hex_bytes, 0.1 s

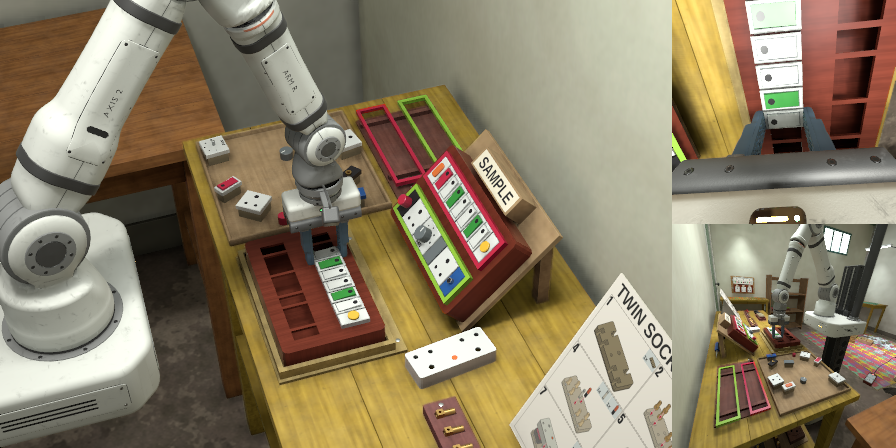R -82 1168 1291, 0 100 0, -96 1 -28, 42. Base. Camera 1225, -4 65 76, 100 6 0

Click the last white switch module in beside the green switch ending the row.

8008007F38008008007AF800800800
